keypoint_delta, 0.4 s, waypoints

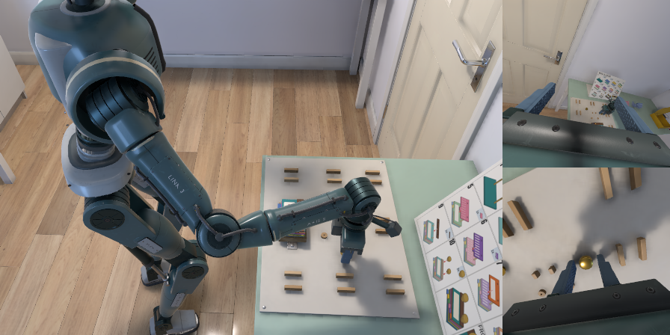R 214 895 564, -1 100 1, -15 1 -99, 40. L 9 353 1074, 86 36 -36, -27 -26 -92, 110. Base. Camera 915, -1 73 68, 100 1 0

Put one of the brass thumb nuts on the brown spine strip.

R500500500497500479503499521 L500500500 B500500500
